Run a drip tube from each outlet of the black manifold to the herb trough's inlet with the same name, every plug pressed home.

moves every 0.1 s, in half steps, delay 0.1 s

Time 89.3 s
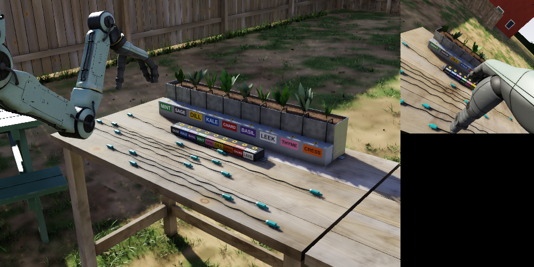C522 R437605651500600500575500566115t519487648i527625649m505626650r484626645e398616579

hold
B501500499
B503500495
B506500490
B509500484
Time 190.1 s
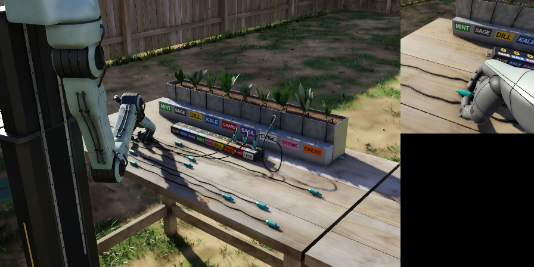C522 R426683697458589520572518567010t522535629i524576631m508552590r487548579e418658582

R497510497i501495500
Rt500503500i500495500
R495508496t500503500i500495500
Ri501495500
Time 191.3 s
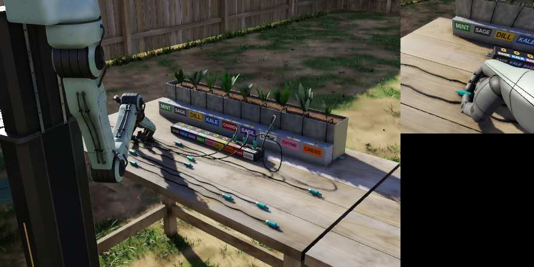C522 R426683696458589520572519567000t523541629i525568631m508552587r487548576e418658582

R514480515505504497500t500509496i501490495m500500496r500500497
R530484531510504495500t500506497i501493496m500500496r500501497
R545494544514506494500i501494497m500500496r500501497
R552500553519510493500m500500496r500501497
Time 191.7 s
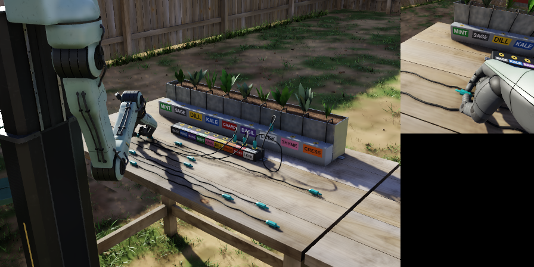C522 R429680700460589524573515566000t523541629i524568631m508552582r487549572e419657584

R552500553520510492500t500507497i501492496r500501497
R543504543515508492500t501509496i502491495m500501498r500501498
R530512531512506495500t501510495i502490494r500502498
R517518518508504496500t500511495i502489494m500502498
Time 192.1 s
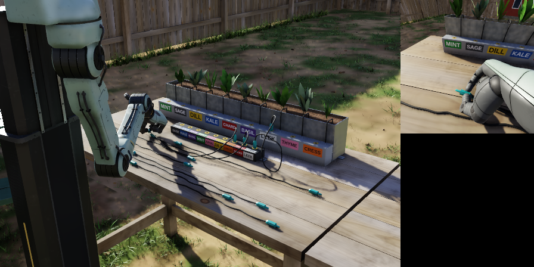C522 R441680712466587537578503563000t523541629i524568632m508552578r486550568e421656588

R506518506t500512494i502488493
R500516500t500509496i502491495
R499516497t500506497i501494496
R499518497t500507497i501493496
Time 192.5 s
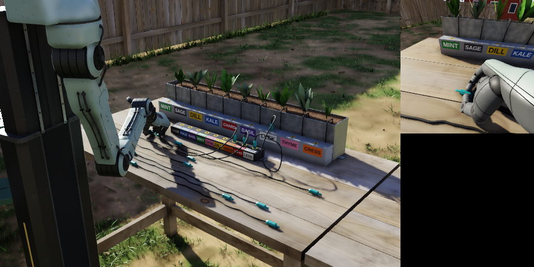C522 R443683715468586540579500562000t523542629i524567631m508554576r486552567e421655588

R499520497t500508497i501492496
R499520497499500502500t500509496i502491495
Rt500510496i502490495
R499516497t500511495i502489494
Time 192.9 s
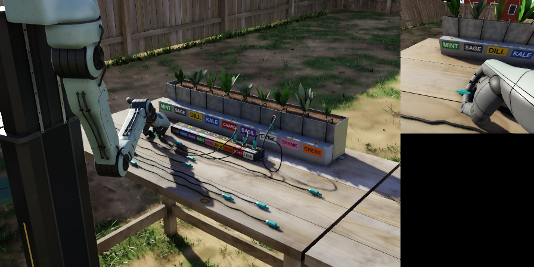C522 R443683715469586541579499562000t523541629i524567631m508554576r486552567e421655588

R499510497t500512495
R499508497
hold
hold
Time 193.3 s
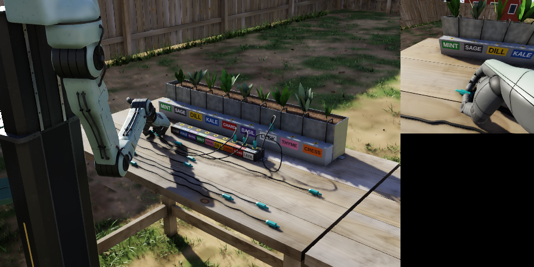C522 R443683715469586541579500562000t523542629i524568631m508554576r486552567e421656588

hold
hold
R499506497
R499500497
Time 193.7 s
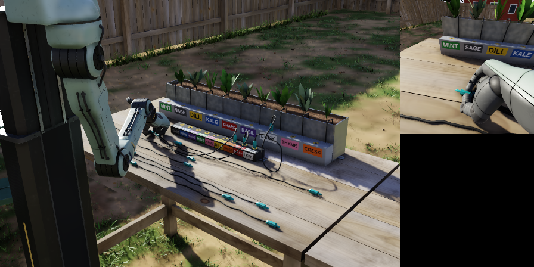C522 R443683715469586541579500562000t523542629i524568631m508554576r486552567e421656588

R501486498
R504470495501500498500t500510495i502490494
R512454481504496493500t500506497i501493496
R527444462506490487500t500505498i501494497
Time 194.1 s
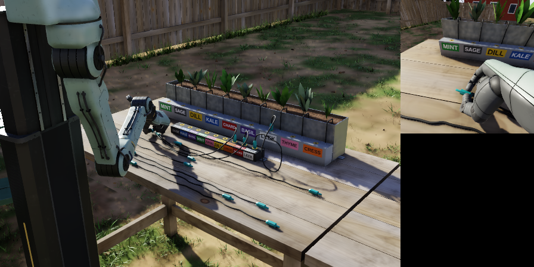C522 R443680714469586541579499562000t522542629i524568631m508554576r486552567e421656588

R546438441509486480500t500506497i501493496
R561438427510482474500t501507497i502492496
R569442423510482470500t501508496i502491495
R575444423508484467500t501509495i502490494
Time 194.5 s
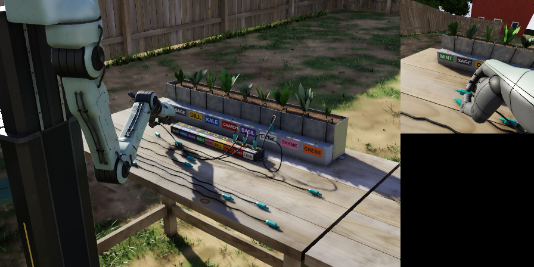C522 R453667702478587544571484569000t522542629i524568632m508554576r486552567e422658579

R581448425505486464500t501511495i502489494
R583452426503488463500t501512494i502488493
R586456429501490463500
R588458429500490462500
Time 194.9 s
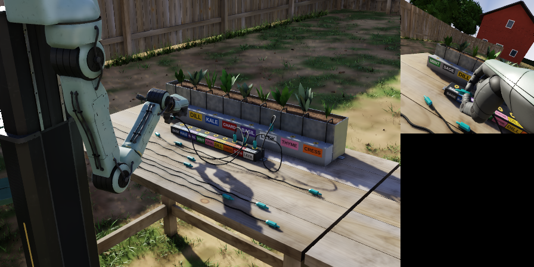C522 R471655685497588547556463574000t523542629i525568632m508554576r486552567e423660570

R591460433497492463500
R594464436495494463500
R597468439493496462500
R599470439491496462500
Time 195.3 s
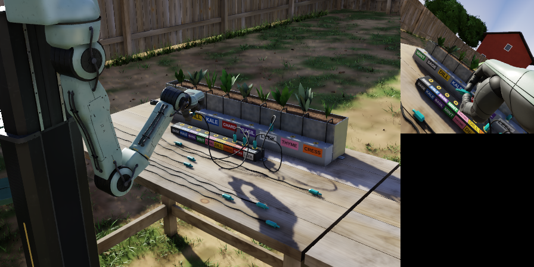C522 R493646670519587546538450578000t523542629i524568631m508554576r486552567e426660567

R601474442489496463500
R601478446486496464500
R604484449484496465500
R608486453484496465500
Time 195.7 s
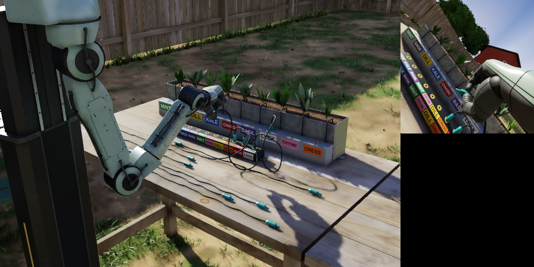C522 R516640657541581541520448583000t523542629i524568631m508554576r486552567e434659567

R609490455483496467500
R611494456481496467500
R612496458481494469500
R613498461480492470500
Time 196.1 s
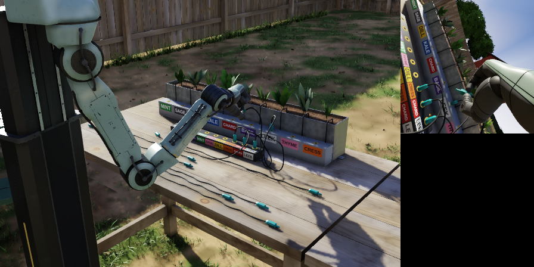C522 R542637646560573533504457590000t523542629i524568631m508554576r486552567e446655569

R615502463480492470500
R615506468480492470500
R617508470479490472500
R614512472479488472500
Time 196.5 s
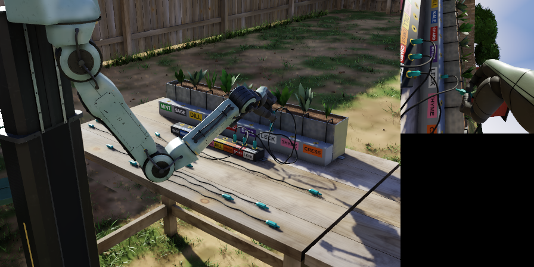C522 R568637638573563527490471595000t523542629i524568631m508554576r486552567e462648569

R606516477483488476500
R598520483483488480500
R587528490486490485500
R573540496491492489500
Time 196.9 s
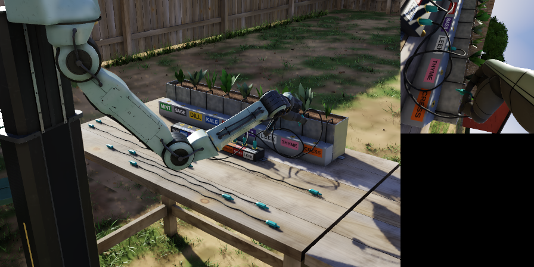C522 R590640633581553526478486597000t523542629i524568631m508554576r486552567e478638569

R549548503496496494500
R527548507
R511538506
R501524504
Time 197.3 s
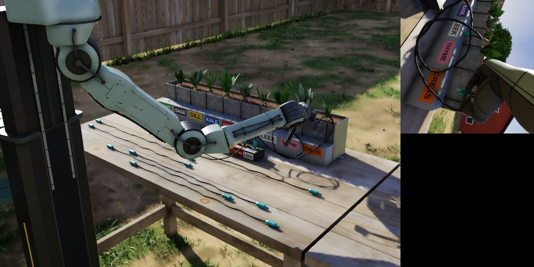C522 R606650632583549527472493596000t523542629i524568631m508554576r486552567e486630569

R497510501t501509495i502490494
Rt500506497i501493496
Rt500505498i501494497
hold
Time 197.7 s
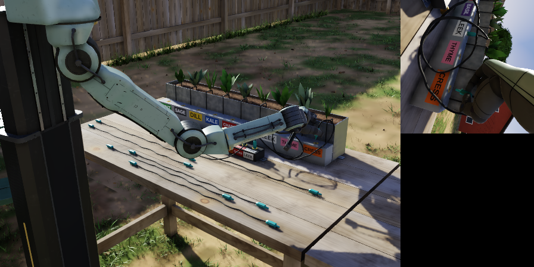C522 R606653633583549527473494596000t523542629i524568631m508554576r486552567e486630570

R499502502
R496510501497500489500
R492518498491500474500
R494520498493500477500
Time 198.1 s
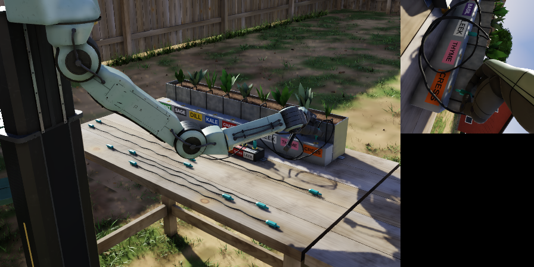C522 R606654633584547527472495596000t523542629i524568632m508554576r486552567e485631570

R498516499
R500514500
R500512500
R500508500
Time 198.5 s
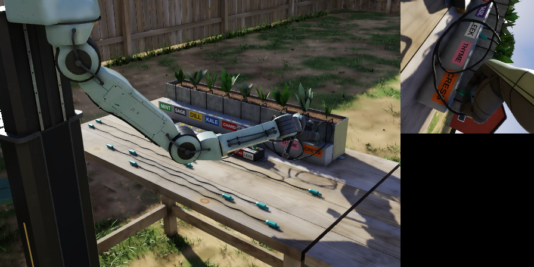C522 R605657632589539525472501596000t523542629i524568632m508554576r486552567e481634569

Rt501506497i502493496
R500504500t501507496i502492495
Rt501509496i502491495
Rt501510496i501489494
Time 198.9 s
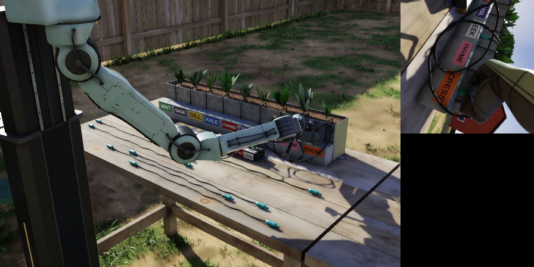C522 R605658632589538525472501596000t522542629i525568631m508554576r486552567e481634570

Rt502512495i502488493
Rt503519490i504481488m500500501r500499501
R500504500t504526484i506475482
R500514500502500501500r500500501
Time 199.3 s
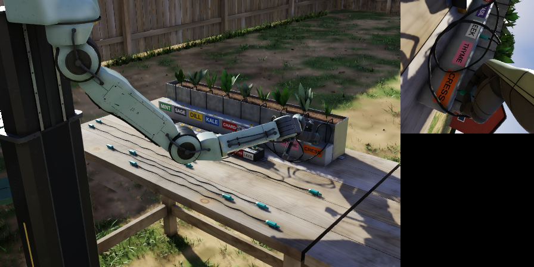C522 R605658632589539525472501596000t522542629i525568632m508554576r487551567e481634570

R498524499504500499500t504527484i506474481r500501500
R499534497504500501500m500500499
R499540497t505526484
R498548499
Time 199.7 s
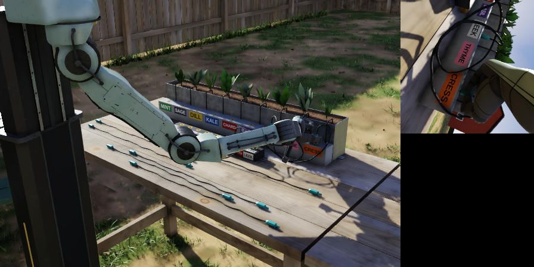C522 R605659632589537526472499596000t521543629i524568632m508554576r486552568e481634569

R498550499
R496546501
R497544501
hold
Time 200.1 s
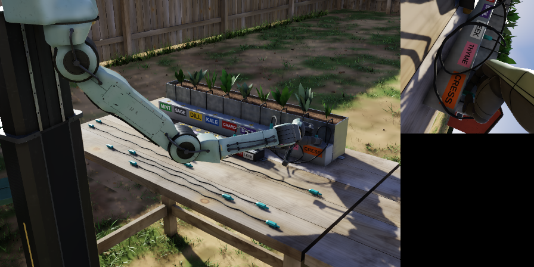C522 R605662632589536526473498596000t517544628i524568632m508554576r486552568e482634569

hold
R498520499t506516492i504483490
R500502500t501503499i501497499
R500498500t500499500i500501500
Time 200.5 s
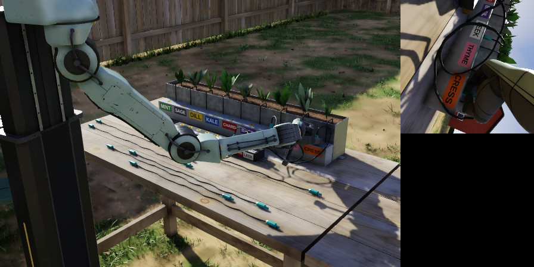C522 R605662632589538526472498596000t517544628i524568632m508554576r486552568e482634569

R498498499
R496498499t500499500i500501500
R492498498t500499499
R481494494t500496499i500504499
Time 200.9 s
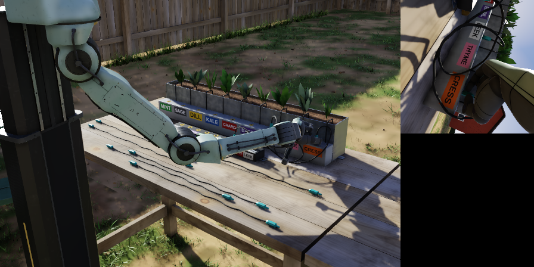C522 R605661632589538526472499596001t517542628i524570633m508554576r486552568e481635569

R470486490t502492501i499508499m500499506r500498505
R454472485502502501500t503490502i499510498m500499507r500497508
R445460480503504503500t504489502i499510499m500500507r500497508
R453462477506512514500t503489501i499510499m500500507r500499506
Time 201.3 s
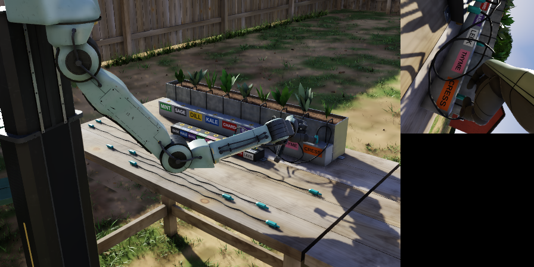C522 R596657629589539525473498596014t520533629i523579631m508553582r487549574e474641567

R464468474510522526500t501491501i499508500m500500506r500500504
R475478473514528534500t500496499m500499505
R487492475518532542500t500500499
R496500473519536544500r500500501
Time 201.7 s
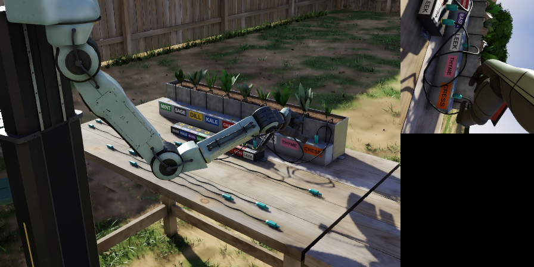C522 R589651623582555515492485599028t521523629i522588631m508552589r487549579e467646566

R498504472520538542500
R497506470520540542500
R498504468522542543500
R498504468523544541500
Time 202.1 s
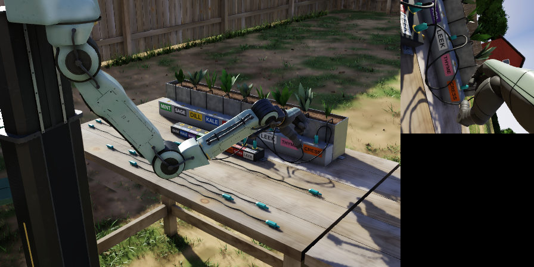C522 R587654616562578504528473592027t522525629i522588631m508552589r487549580e468645566

R498508468523548541500
R498510466523550539500
R498508466524554537500
R499508464523556535500
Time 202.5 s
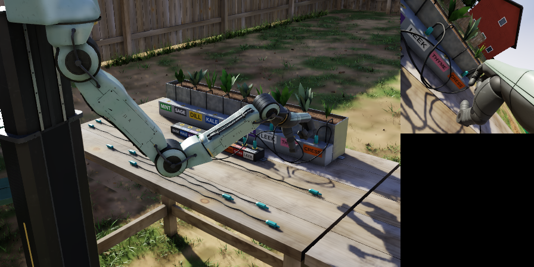C522 R586656608536593501567473569027t522525629i522588631m508552589r487549580e471643566

R499508464523558533500
R497510463522564528500
R495512463521566526500
R493512464522568524500
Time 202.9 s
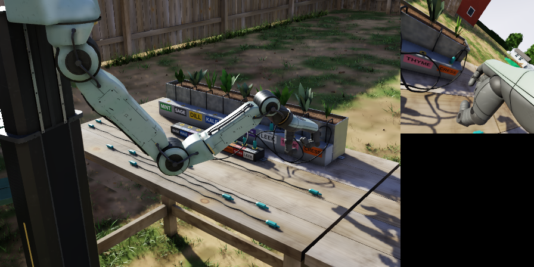C522 R584658600514599508595484525027t522525629i522588631m508552589r487549580e472642566

R493510464519570519500
R493512464517570514500
R492512466515572511500
R490512467515574507500
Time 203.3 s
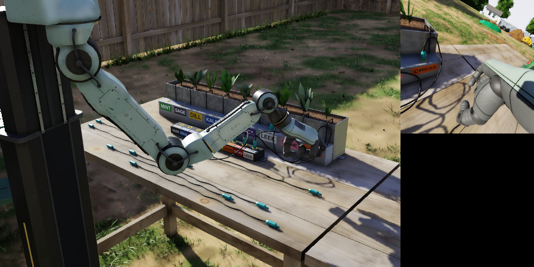C522 R582661592508598518596498471027t522525629i522588631m508552589r487549580e472642568

R490512467512576502500
R489514469509576497500
R488512471508576494500
R487512475506574489500
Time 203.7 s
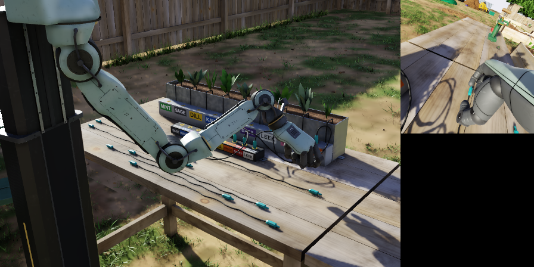C522 R581663585520596520563503423027t522525629i522588631m508552589r487549580e471642571

R488512477502574486500
R488514477501572484500
R490514480498570480500
R493518483496564480500
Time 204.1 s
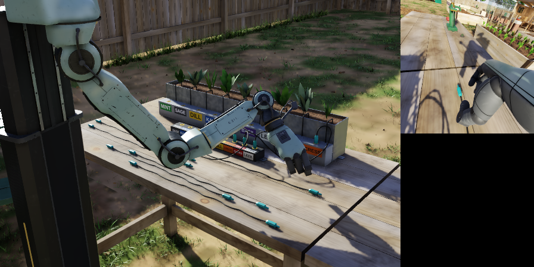C522 R579666578540592506512501401027t522525629i522588631m508552589r487549580e472641575

R499526485497554482500
R504532489498540487500
R506530494498520493500
R506522496499506497500
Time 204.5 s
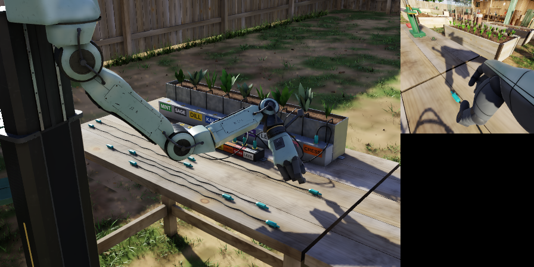C522 R580671574550586488475500403027t522525629i522588631m508552589r487549580e476636580

hold
hold
hold
hold
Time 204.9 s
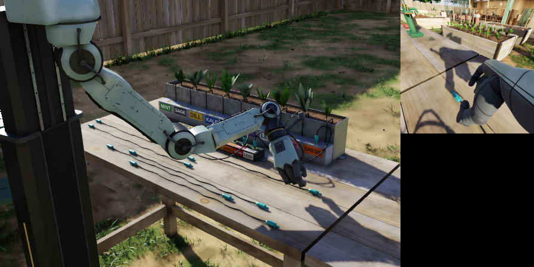C522 R580673574550586487474500403027t522525629i522588631m508552589r487549580e477635580

R515520499500504500500t501503500i500497500
R531538495500508500500t501505500i501495500
R535544495500508500500i501495500
R527538494500506500500t500503500i500495500
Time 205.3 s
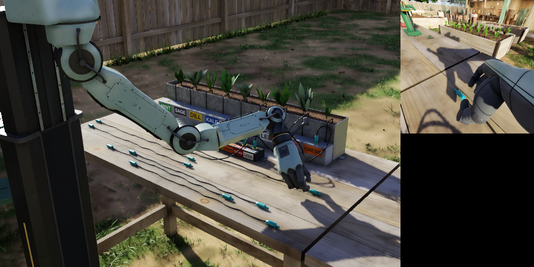C522 R585679573549586484471500404021t522528629i523585631m508552589r487549580e481632581

R515530492502506501500t500502500i500495500
R504518493t500502500i501495500
R501510496t500502500i501495500
Rt500503500i501495500
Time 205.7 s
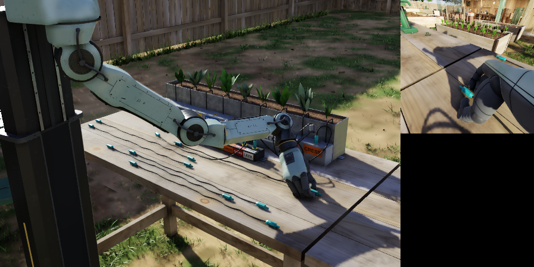C522 R588684572549586483467500405016t523531629i524579630m508552589r487549580e487625582

Rt499504500i500495500
Rt499504500i500495500
Rt499504500i500495500
Rt499504500i500495500
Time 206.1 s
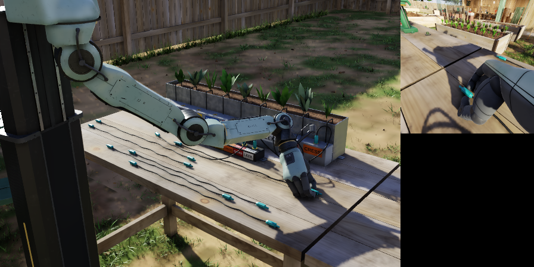C522 R588684572549586484467501405009t523534628i524573630m508552589r487549580e487625582

R501506498t499504500i501495500
Rt499504500i501496500
R499504497t499501499i500499499
Rt500505498i501495497m500500497r500500497
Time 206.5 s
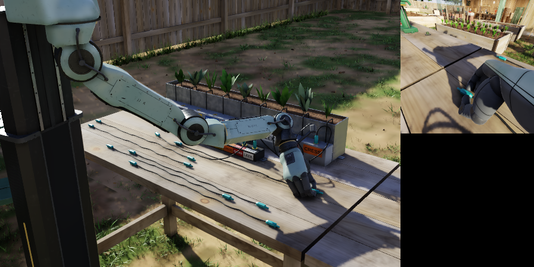C522 R588684572549586484467501405004t523538628i525568631m508552589r487549580e487625582

Rt500509496i501492495m500500496r500500496
R498502499
Rt501510497i502491496m500500496r500500497
Rm500500496r500500497
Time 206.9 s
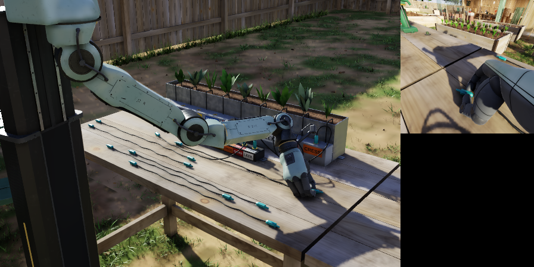C522 R588684572549586484467500405001t522540627i525567629m508552585r487549576e487625582

R500500500t502513495i502487493m500500496r500500497
R500496500t503519491i503482488m500500496r500501497
R500490500t503518492i504482489m500500496r500501497
R498478499500498500500t503515494i503485492m500500496r500501497
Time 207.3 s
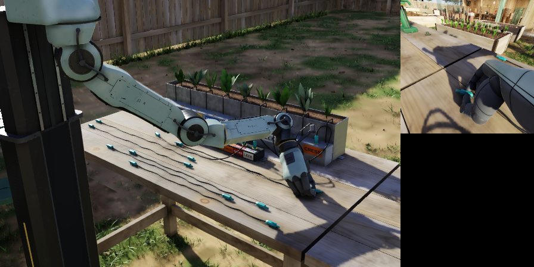C522 R588684572548586484467500405000t522541627i525567630m508552580r486549572e487625582

R497468503499492502500t502511496i502488494m500500497r500501497
R492464512501482503500t502509497i502490495m500501497r500501497
R488464519503474505500
R484468522502466507500t503511495i502488493m500502499r500501498
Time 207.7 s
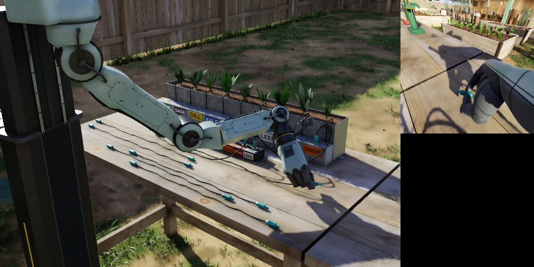C522 R586677574548587489477501403000t522540628i525566631m508553576r486551568e483629581

R480472529502458507500t503514494i503487492m500501500r500501499
R476476534502452507500t503516493i503485490
R476476536501450509500t504519491i504482488
R469474545497440510500t504520489i504480486
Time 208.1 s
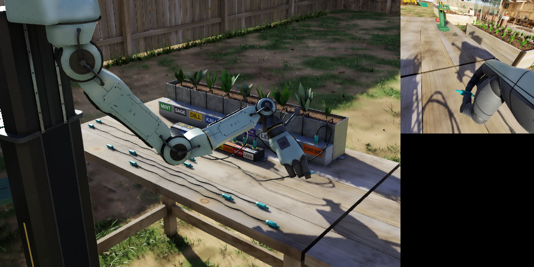C522 R582671581544590506510502401000t522541628i525566631m508554575r486552567e473639578

R461470557495428509500t504519490
R456466564492424506500i504481487
R453464567487422502500t504520489i504480486
R448466570484420499500
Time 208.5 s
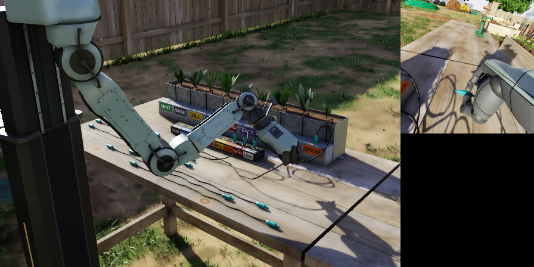C522 R572663595531593521560498420000t522541628i525566631m508554575r486552567e462647574

R443468572481418494500
R440466575478418491500
R440468577475420486500
R438470577472422483500
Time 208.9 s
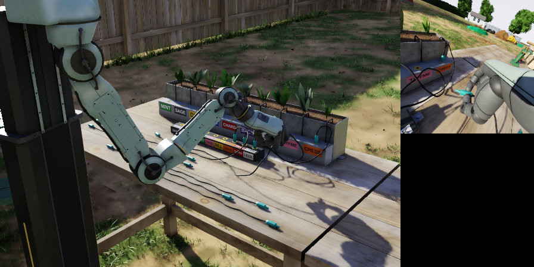C522 R559656611522595521595484472000t522541628i525566631m508554575r486552567e452652572

R438474577469424478500
R437476579467426473500
R438482577466428468500
R438486577467430466500
